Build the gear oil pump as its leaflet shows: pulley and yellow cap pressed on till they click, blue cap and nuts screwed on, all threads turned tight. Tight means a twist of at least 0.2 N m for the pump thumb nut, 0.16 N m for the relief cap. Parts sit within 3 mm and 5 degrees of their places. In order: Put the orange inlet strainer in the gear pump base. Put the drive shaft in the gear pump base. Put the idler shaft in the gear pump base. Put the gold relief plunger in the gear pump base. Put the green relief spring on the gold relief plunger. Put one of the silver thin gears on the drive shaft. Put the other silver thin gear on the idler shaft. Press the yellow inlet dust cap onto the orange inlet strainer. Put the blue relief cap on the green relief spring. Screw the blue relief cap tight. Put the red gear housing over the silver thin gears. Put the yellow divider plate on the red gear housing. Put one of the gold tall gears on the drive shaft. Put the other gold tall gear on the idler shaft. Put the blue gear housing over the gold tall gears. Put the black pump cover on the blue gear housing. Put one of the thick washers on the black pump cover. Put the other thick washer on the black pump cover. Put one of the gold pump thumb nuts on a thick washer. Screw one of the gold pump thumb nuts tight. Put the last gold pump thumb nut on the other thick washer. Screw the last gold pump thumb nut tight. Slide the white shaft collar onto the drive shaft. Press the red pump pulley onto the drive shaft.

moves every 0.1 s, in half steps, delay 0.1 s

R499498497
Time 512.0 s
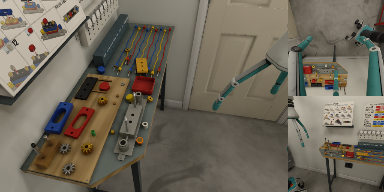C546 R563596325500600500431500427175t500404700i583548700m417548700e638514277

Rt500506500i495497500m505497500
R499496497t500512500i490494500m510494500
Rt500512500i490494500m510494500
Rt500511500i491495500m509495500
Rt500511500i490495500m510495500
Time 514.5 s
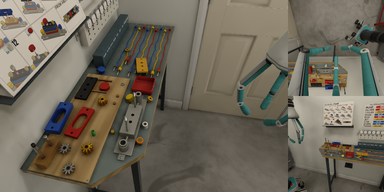C546 R564595325500600500431500427045t500471699i525515699m476514699e638514277

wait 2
R497496496
R496494495
hold
R497496496
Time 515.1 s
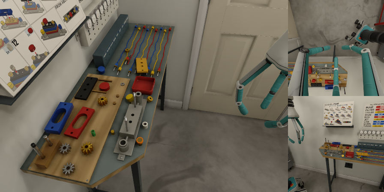C546 R563595325500600500431500427046t500470700i526515700m475515699e638514277

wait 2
R499498497
hold
R499500497e502492501
Re503484504
Re503476506
Re502472508
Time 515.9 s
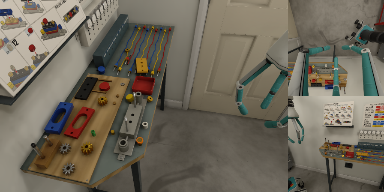C546 R563595325500600500431500427046t500470700i526515700m475515699e638512277

Re501468510
Re501464510
Re500462512
R497498496e499464511
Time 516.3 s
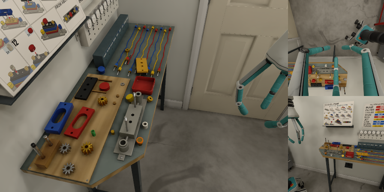C546 R563595325500600500431500427046t500470700i526515700m475515699e638505279

Re500466509
Re500472509
R499496497e501478507
Re501486503
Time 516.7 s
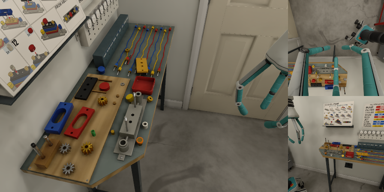C546 R563595325500600500431500427046t500470700i526515700m475515699e638501281

hold
hold
hold
hold
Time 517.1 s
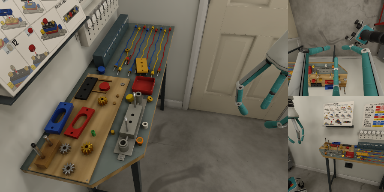C546 R563595325500600500432500427046t500470700i526515700m475515699e637499281

B500498501
B500494504
B500487507
B500480511
B500473515
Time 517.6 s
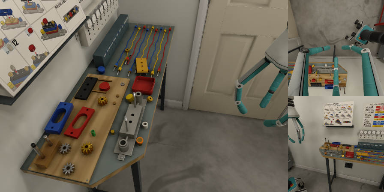C546 R563595327500600500433500426046t500470700i526515700m475515699e639499286

B500468519
B500462522
B500457525
B501453528
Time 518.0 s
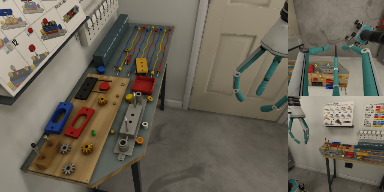C546 R566595340500600500437500423046t500470700i526515700m475515699e644499304

B501449531
B501445533
B501441534
B502439535
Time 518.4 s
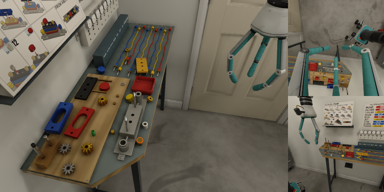C546 R567595356500600500443500418046t500470700i526515700m475515699e647499324

B502437537
B501435538
B501435538
B501435538
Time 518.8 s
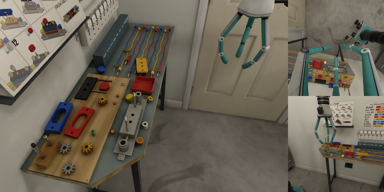C546 R566595382500600500453500412046t500470700i526515700m475515699e650499364

B502437537
B502438537
B502440535
B501443534
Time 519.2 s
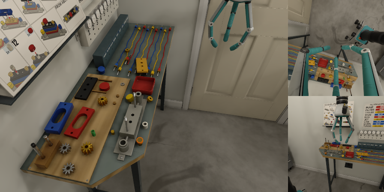C546 R563595405500600500463500407046t500470700i526515700m475515699e648499395

B500447531
R498496495 B500451529
B501455526
B501460523
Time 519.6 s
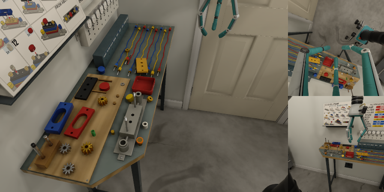C546 R560595421500600500471500404046t500470700i526515700m475515699e645499415

B500466520
B500472517
B500478513
B500484509
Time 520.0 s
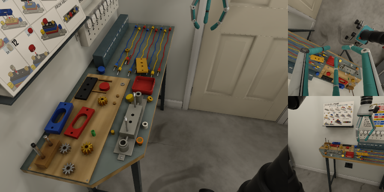C546 R555595435500600500477500403046t500470700i526515700m475515699e641499435

B500491505
hold
hold
hold
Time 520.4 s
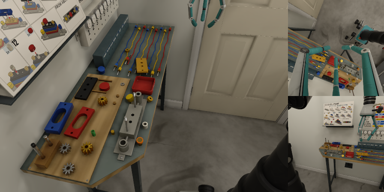C546 R554595437500600500478500402046t500470700i526515700m475515699e640499437

hold
hold
hold
hold
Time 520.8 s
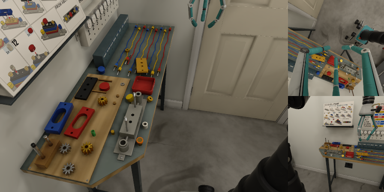C546 R554595437500600500478500402046t500470700i526515700m475515699e640499437

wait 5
R500498496
hold
hold
R498498495
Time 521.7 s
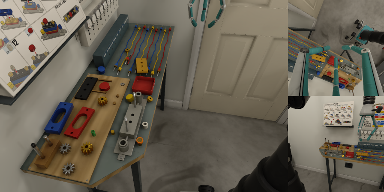C546 R554595437500600500478500402046t500470700i526515700m475515699e640499437

R495498488497498501500
R486500476493496505500
R474502461485494510500e500510504
R463502443481490515500e496512507
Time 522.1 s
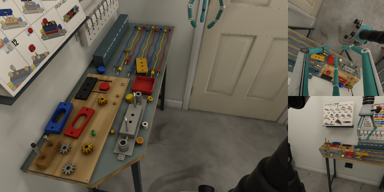C546 R552595434498600496480496402046t500470700i526515700m475515699e640500438

R451500428473488520500e495516509
R437496411468486526500e489522512
R425490400461486529500e489526517
R415480392458486536500e489530517
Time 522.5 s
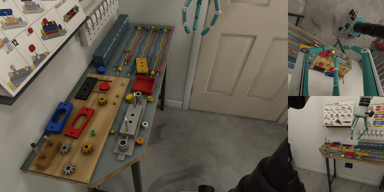C546 R541595419486597478489476403047t500470700i526515700m475515699e638503440

R406468385453488540500e485536519
R397452384451492544500e484542521
R392440389449498547500e482544520
R385428401448504549500e478544520
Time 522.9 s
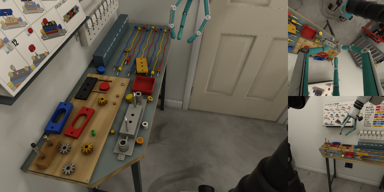C546 R523587398467581451504449414047t500470700i526515700m474515700e634510444

R381422417448510549500e475546521
R377420437450518546500e471552523
R376428460452526542500e470554522
R377440483456534535500e466554520
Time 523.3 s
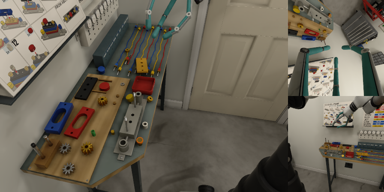C546 R501572385444551435514428432047t500470700i526515700m474515700e628519448

R381462506461542526500e467552519
R386490525468548517500e462556516
R392522539477550505500e459560516
R403554548487550495500e456562515
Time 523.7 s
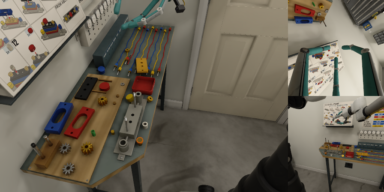C546 R480568388423530443507417445047t500470700i526515700m474515700e621528451

R417578548497546485500
R433596543511542476500
R450598537524532468500
R470594525534520462500
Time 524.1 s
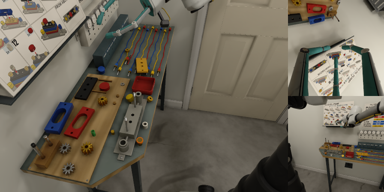C546 R467581397416537462488417445047t500470700i526515700m474515700e614536453

R491586513543508459500e444530506
R508576502545496459500e443522503
R522562494548484458500e442512502
R537552486547476455500
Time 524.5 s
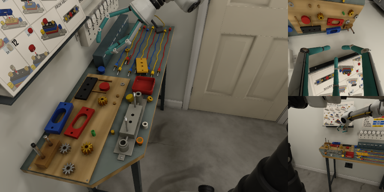C546 R466599401428566478468441426047t500470700i526515700m474515700e601543454

R550542479546468454500
R562532474543460455500
R568522471540454456500
R574514472537452457500
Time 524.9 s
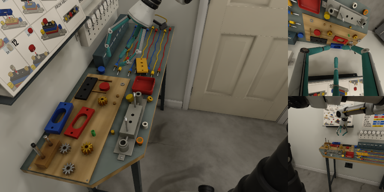C546 R477608398452586485475470408047t500470700i526515700m474515700e592544454

R575506475532450458500
R575498479528450461500
R573492483525452463500
R567488486521454466500e467482498
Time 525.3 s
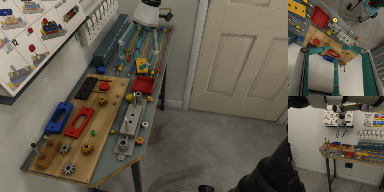C546 R492609395477597491500491400047t500470700i526515700m474515700e584544453

R560486490519458469500e471482498
R552484492514464474500e477488496
R544484494512470477500e481494497
R536488497510476482500e491492500
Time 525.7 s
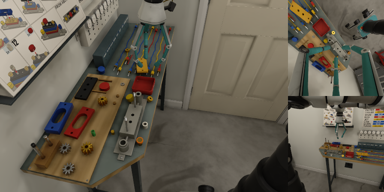C546 R502607394494600497521499402047t500470700i526515700m474515700e578541452

R524492497507482488500e492496498
R514494499504490493500
R508494498
hold
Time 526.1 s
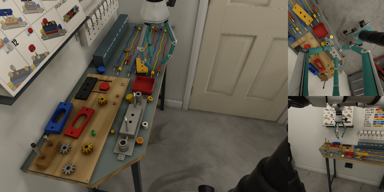C546 R506606395500600500529500404047t500470700i526515700m474515700e577541452

hold
hold
R482494495
R462490495
R429494493
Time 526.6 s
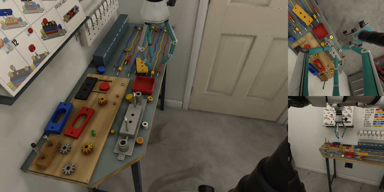C546 R505606395500600500529500404047t500470700i526515700m474515700e574541451

R402504492
R387526491
R385548490e416524466
R396570491
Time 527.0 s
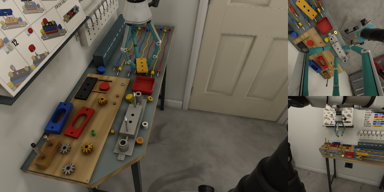C546 R488608394501600500529499404047t500470700i526515700m474515700e560544446

R411576492
R435570494
R457556495
R477532496
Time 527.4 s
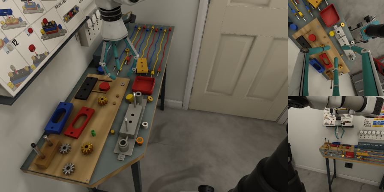C546 R473621393501600500529499404047t500470700i526515700m474515700e550550440

hold
hold
hold
hold
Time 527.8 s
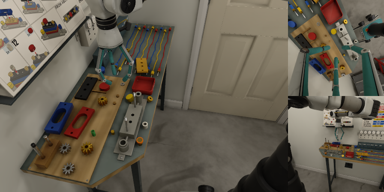C546 R471624392500600500529500404047t500470700i526515700m474515700e549551440

hold
hold
R504496497
hold
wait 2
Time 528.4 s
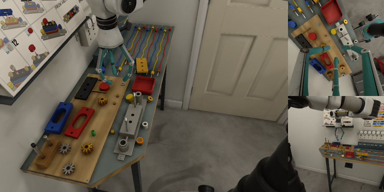C546 R471624392500600500529500404047t500470700i526515700m474515700e550551440

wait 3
R508486486500502500500t500505500i496497500m504497500
R514478471
R527476442500504500500t500502499i498498499m502499499
R542488416500506500500t500507498i491495497m509495497
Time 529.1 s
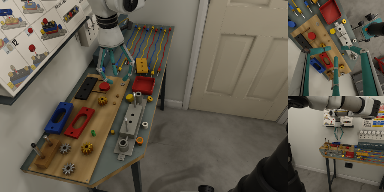C546 R472622390500600500528500404038t500475700i522513700m478513699e550550440

R552510392500508500500t500503499i496498499m503498499
R558532381500508500500t500508499i490495498m510494498e478524481
R558554386500508500500t500497501i504502502m496502502
R555572391498506499500
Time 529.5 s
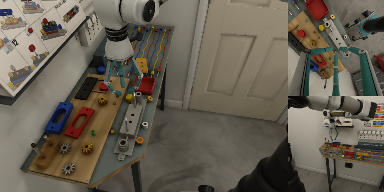C546 R482625370499600500524500403023t500480698i515509698m485508698e545554436

R547592405498508499500
R539606416498508499500
R530614432500508500500
R523612446500508500500
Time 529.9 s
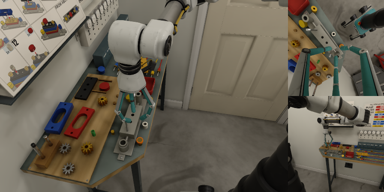C546 R489643356500600500519500402035t500476699i521512700m479512699e542565430

R516594463
R512572474500504500500
R505542487
hold
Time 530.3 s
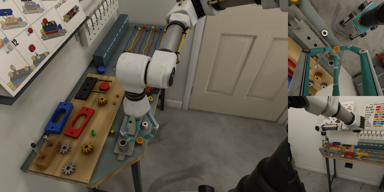C546 R491657351501600500517500401035t500476699i521512700m479512699e541573426

hold
hold
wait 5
R501506498
R501516498
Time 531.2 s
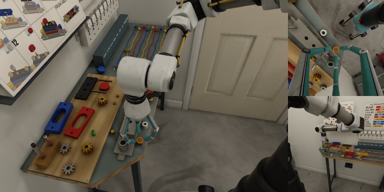C546 R491657351500600500516500401035t500476699i521512700m479512699e541573426

R501524498
R502524496
R502518496
R502512496
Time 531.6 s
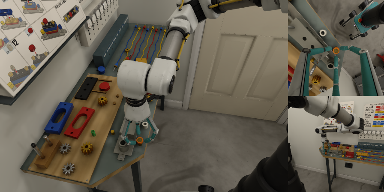C546 R491661351500600500516500401035t500476699i521512700m479512699e542575425

R501506498
hold
hold
hold
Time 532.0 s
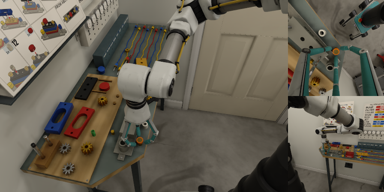C546 R491663351500600500516500401035t500476699i521512700m479512699e542576425

Rt500502500i497499500m502499500
R502500496t500504500i496498500m504498500
Ri496498500m504498500
Rt500504500i496497500m504498500
R501498498t500504500i496497500m504498500
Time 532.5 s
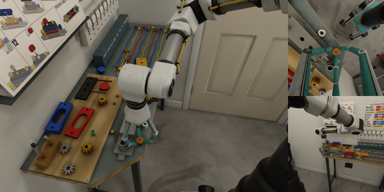C546 R491663351500600500516500401026t500480699i516510699m483510699e542576425

Ri496498500m504498500
Rt500499500i499500500m504498500
R501496498t500503499i494497498m505497498
R500482496t500508498i488493496m510494496
R497462494t500511497i486492495m513493495
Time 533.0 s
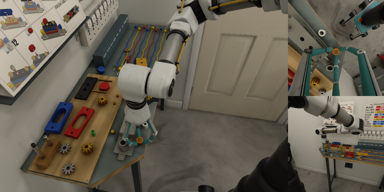C546 R491663351500600500516500401022t500481699i515508700m485508700e542576425

R487434486502502501500m513493495e480468503
R477416479502504501500
R466412470502506501500i487492495
R458426468i486492495m513492495
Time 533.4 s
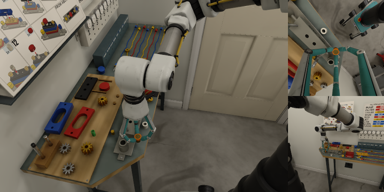C546 R488652349500600500515500401020t500483699i514508699m486508699e537570424

R451458478503504499500
R446488486500502500500t500510497i486492494m514492495
R454516497500502500500
R467530502497502501500t500511496i485491494
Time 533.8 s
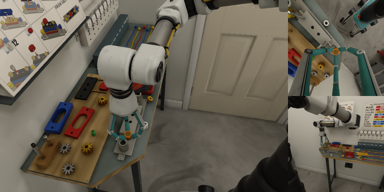C546 R480646345500600501513501401020t500483699i513508699m486508699e531568419

R485526503m515492494
hold
hold
R501498498
